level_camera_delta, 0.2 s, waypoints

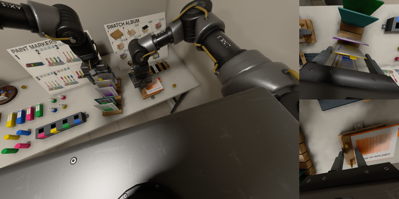R -46 581 355, 0 100 0, 91 0 41, 34. L -260 466 335, 2 99 -12, -99 0 -17, 99. Base. Head -18 65. Camera 1428, 0 90 43, 100 0 0

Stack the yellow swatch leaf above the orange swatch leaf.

R501498499 L501458499500500500495 B500500500
